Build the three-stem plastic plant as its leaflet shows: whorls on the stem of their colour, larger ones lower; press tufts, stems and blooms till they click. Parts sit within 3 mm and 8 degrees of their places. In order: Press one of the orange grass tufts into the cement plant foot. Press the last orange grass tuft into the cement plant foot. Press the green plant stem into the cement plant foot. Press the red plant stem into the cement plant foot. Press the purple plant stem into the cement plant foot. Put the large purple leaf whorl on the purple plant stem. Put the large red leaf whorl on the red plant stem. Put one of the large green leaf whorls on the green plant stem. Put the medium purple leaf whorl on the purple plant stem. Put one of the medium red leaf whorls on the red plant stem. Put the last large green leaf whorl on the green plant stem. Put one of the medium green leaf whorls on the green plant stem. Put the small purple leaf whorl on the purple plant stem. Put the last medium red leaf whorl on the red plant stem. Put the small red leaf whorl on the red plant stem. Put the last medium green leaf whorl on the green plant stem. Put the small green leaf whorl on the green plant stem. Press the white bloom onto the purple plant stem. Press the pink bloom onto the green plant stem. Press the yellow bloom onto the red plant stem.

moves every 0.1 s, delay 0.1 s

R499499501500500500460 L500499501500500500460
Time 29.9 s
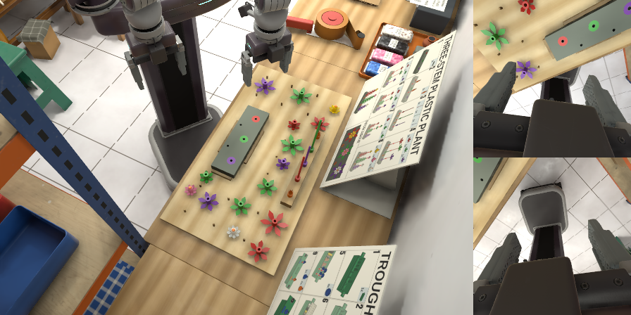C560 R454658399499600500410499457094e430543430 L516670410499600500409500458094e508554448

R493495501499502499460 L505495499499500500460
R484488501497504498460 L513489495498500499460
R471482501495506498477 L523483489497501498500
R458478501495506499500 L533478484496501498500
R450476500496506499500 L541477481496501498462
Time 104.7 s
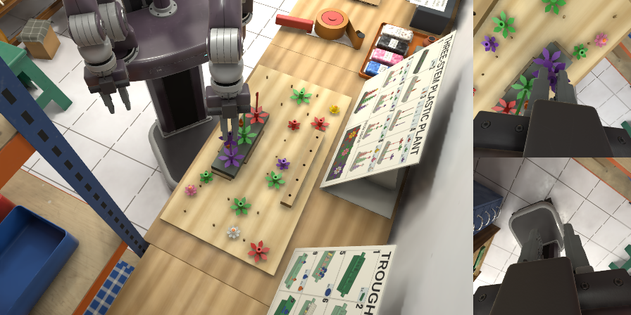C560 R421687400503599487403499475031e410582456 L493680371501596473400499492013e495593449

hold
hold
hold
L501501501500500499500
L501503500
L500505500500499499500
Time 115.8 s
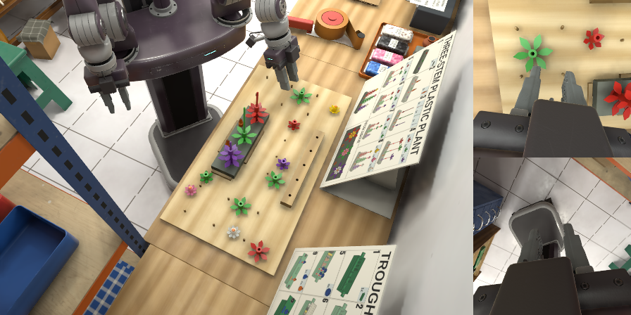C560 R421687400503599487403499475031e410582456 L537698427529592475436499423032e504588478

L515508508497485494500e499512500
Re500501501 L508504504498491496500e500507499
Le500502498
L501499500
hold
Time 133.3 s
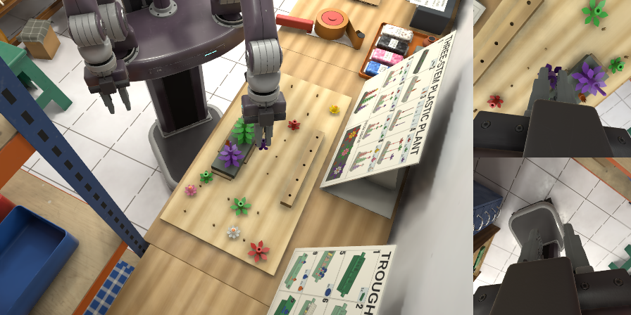C560 R421687400503599487403499475031e410581456 L511684370502596473400500490012e504597446

L458478502501503501500
L464491501500503501500
L473503501500502501500
L486509501
L496508501500501500500
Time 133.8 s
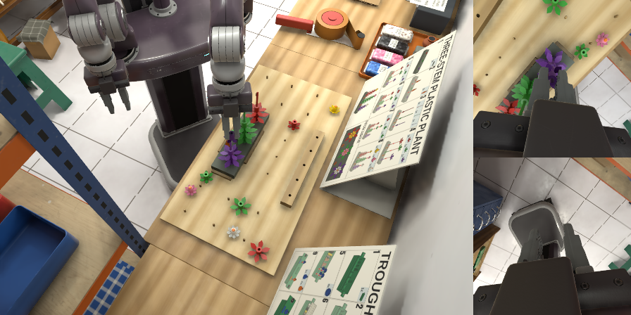C560 R421687400503599487403499475031e410581456 L493679371501597474400499494012e496594449

L499504501
L500501501
hold
hold
L500500501500498500500
L500501501500496500500
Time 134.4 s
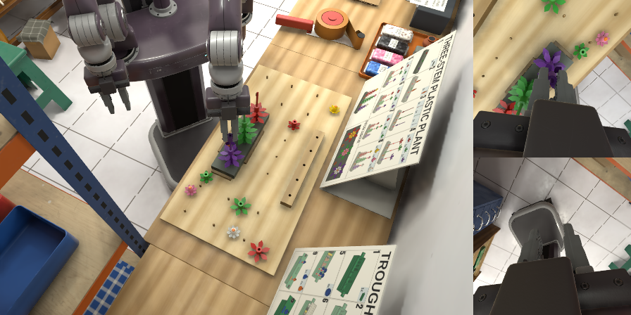C560 R421687400503599487403499475031e410581456 L493680371501597474400499495012e495594448

L500501501
L501501501
L501504501
L500505501500499500500
L500504501
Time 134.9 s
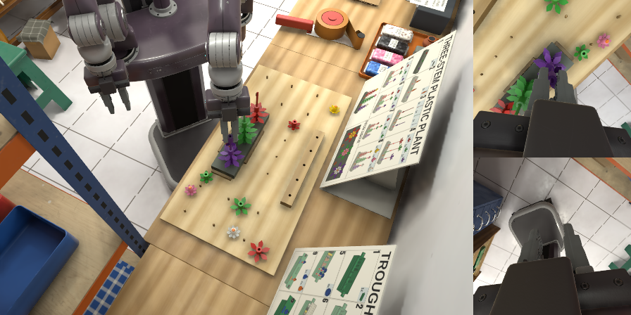C560 R421687400503599487403499475031e410581456 L493682371502597474400499491012e495595448

hold
hold
hold
L500510501
L500520501
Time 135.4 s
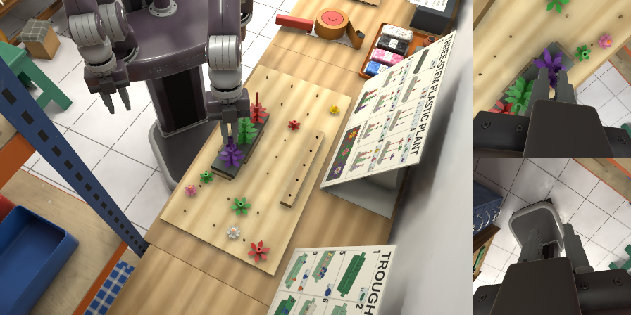C560 R421687400503599487403499475031e410581456 L493683371502597474400499490012e495595447

L500519501
L500511501500500500520
L500504501
hold
hold
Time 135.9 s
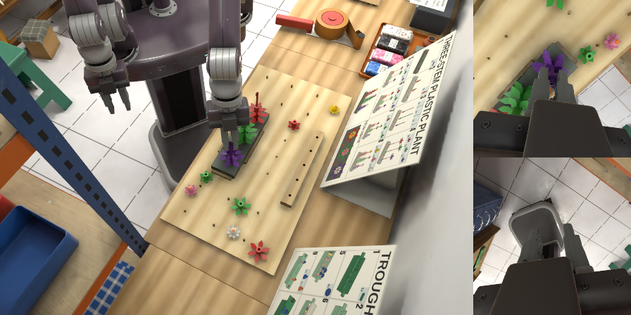C560 R421687400503599487403499475031e410581456 L493691371502597474400500490012e495597444

hold
hold
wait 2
R508500493497498499500 L500487502500497500500
R516502485495497498500 L501475503501494500500
R526503477494496498500 L504462509502493500500
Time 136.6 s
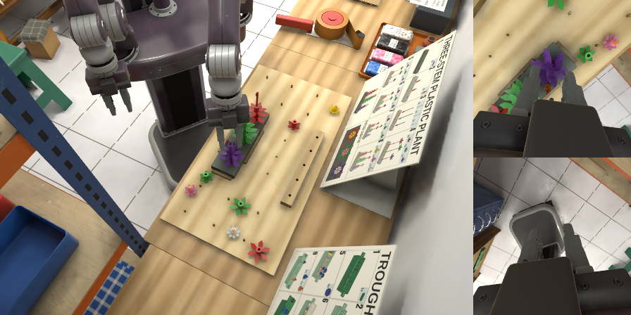C560 R423687397504599484404499473031e410581455 L493687371503597474401500487032e495597445

R533504470494496498500 L508457518502493500500
R539504466494496497500 L513458529502493501500
R540504465493495497500 L517466540502493501500
R540504466493495497500 L520476547502493500500
R540504466493496497500 L521485551502493500500
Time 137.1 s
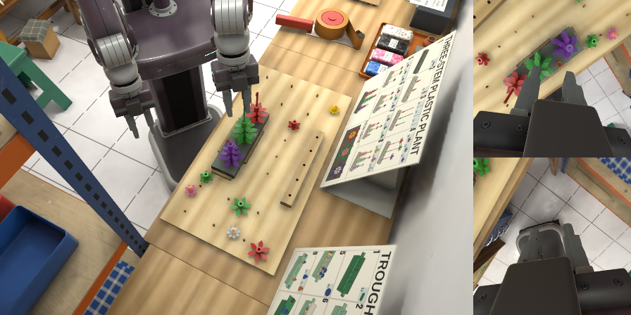C560 R440690380508596475406499466031e416583440 L499668384505597477403499475032e496588460

R540505465493496496500 L522494553503493500500
R540505465493496496500 L522501553503493501500
R540504464494496496500 L522507554503492501500
R540504465494495496500 L522511553503492500500
R540504464493495496500 L522515552503493500500
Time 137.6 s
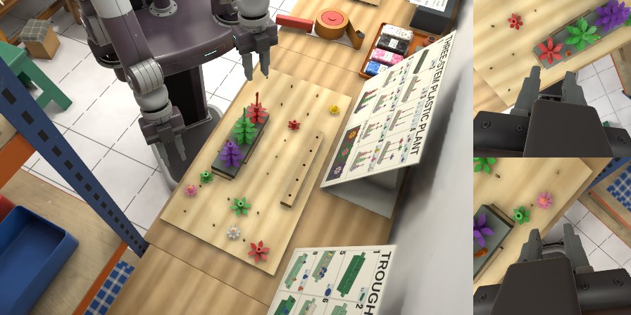C560 R461693361515593466409500460031e427589424 L512667411506598481407498462032e498581482

R540505464493496497500 L521518551503493500500
R539505464493496496500 L520521550502493500500
R539505464493496496500 L520523550502493501500
R538504464494496496500 L519524548503492501500
R539504464494495496500 L518525546503492500500
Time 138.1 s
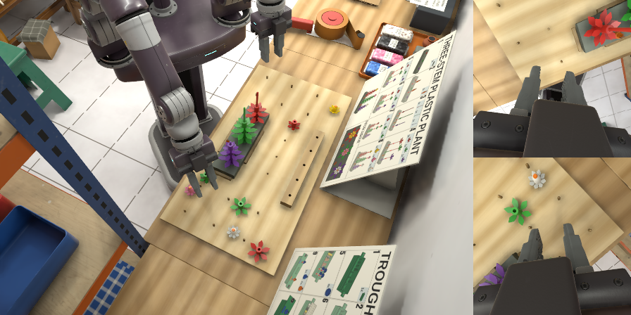C560 R481696341522588458412499453031e438600411 L524678436507598484413498451032e495581496

R539505464493495496500 L515523539503493500500e499499498
R538505464493496496500 L512519530502493500500e502499495
R537506464494496496500 L507511517e503499496
R535506466494496495500 L502504508e502501499
R528505472493496495500 Le501500500
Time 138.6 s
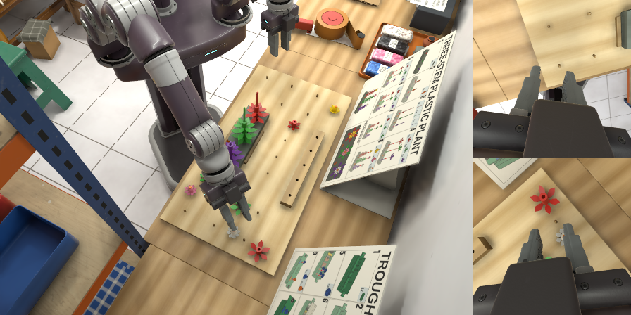C560 R501700321530582452416499446031e449615399 L530687450507599487419498442032e494581496

R520504480494496496500 L499499502501500500500
R511501489496497497500
L499500501
hold
hold
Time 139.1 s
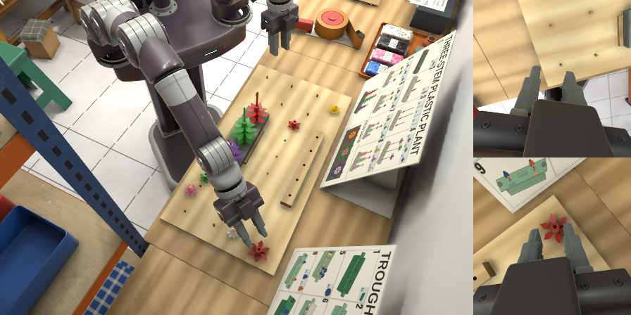C560 R508702314536578449418500442031e452625394 L530687451507599488419499442032e494581496

hold
hold
hold
L499499500
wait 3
R502507496
R505515491
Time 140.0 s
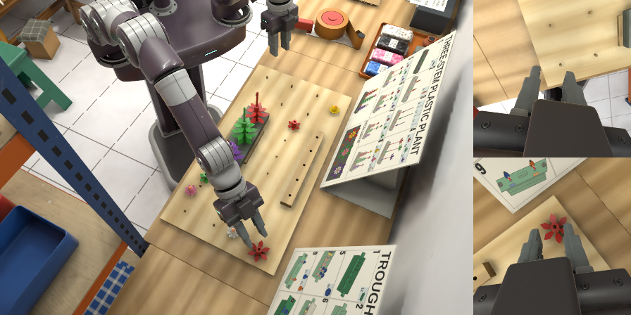C560 R508702314536578448418500442031e452625394 L530687450507599488419499442032e494581495

R506518489500500501500
R505514491
R503510494
R501505497
R500501499
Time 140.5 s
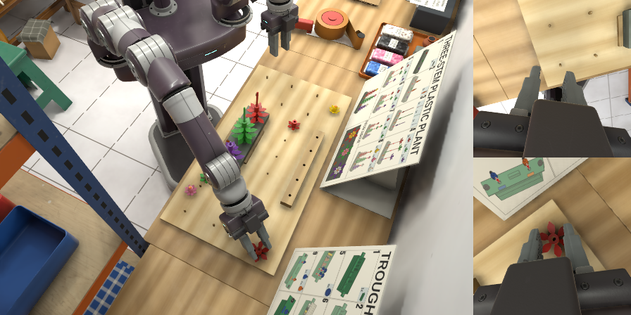C560 R511710309535578449418499442031e455635391 L530687450507599488419499442032e494581496

hold
hold
R499499501500500500468
hold
hold
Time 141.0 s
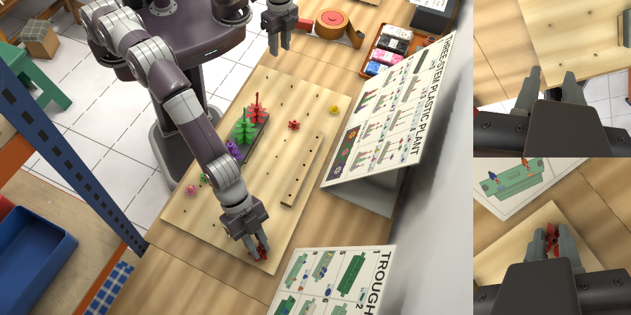C560 R511710309535578449418499442012e455636390 L530687450507599488419499442032e494581495

hold
R500497500
R500488501
R499476504500501500500
R499465514500502500500
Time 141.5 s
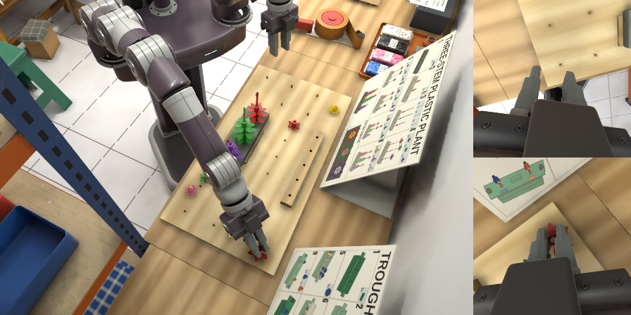C560 R511707309535578448418499442013e455635391 L530687450507599488419499442032e494581495

R500458524500502500500
R500458534500502500500
R499461540500502500500
R499465544501502500500
R499467547501502500500
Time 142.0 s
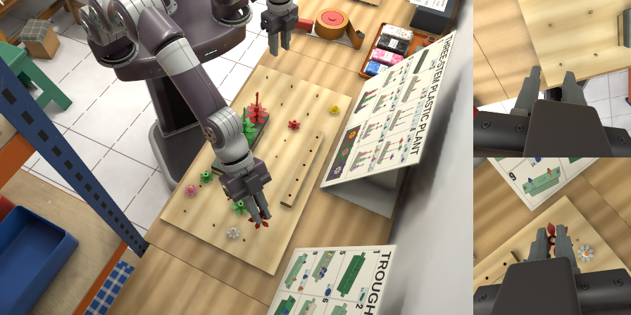C560 R511687324534577446416499446013e452615402 L530687451507599488419499442032e494581495

R499470549501502501500
R500473550501502501500
R500476551501502500500
R499478551501502500500
R499480553501502501500
